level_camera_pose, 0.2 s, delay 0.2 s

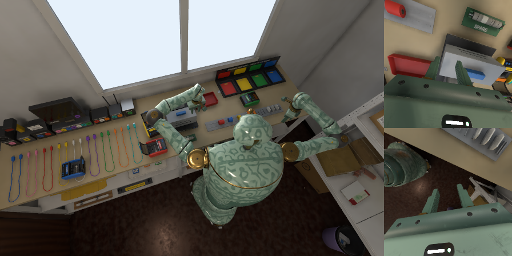R 661 1045 615, 0 100 0, 58 0 82, 44. L 57 1053 666, -1 100 0, -93 -1 -37, 38. Base. Camera 2043, 3 89 45, 100 -3 0
R665761404500600500558500582044 L514763417499600500407499463038 B500500500

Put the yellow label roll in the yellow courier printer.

L543770419500600500406500465038
